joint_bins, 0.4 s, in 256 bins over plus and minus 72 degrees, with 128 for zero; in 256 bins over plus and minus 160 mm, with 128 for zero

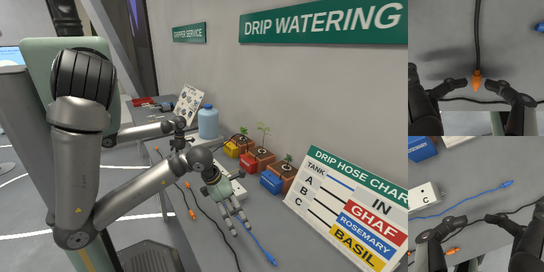R joints -23 9 -2 134 40 -85 74, 399 -329 938, 43 -14 -89, -30 -95 0, 28, tips 0 -24 129, 23 102 129, 0 22 130, -23 103 129. L joints -9 2 -7 107 2 -105 90, 382 205 818, -11 2 -99, -11 -99 -1, 28, tips 0 24 129, 23 -102 129, 0 -22 131, -23 -102 129. Torso joints 861. Base. Camera 115 -714 1452, 38 80 -46, 90 -44 -3

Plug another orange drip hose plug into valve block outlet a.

128 128 128 128 128 128 128 56 128 128 128 128 128 128 128 128 128 128 128 128 128 128 128 125 128 131 128 57 128 128 128 128 128 128 128 128 128 128 128 128 128 128 128 128
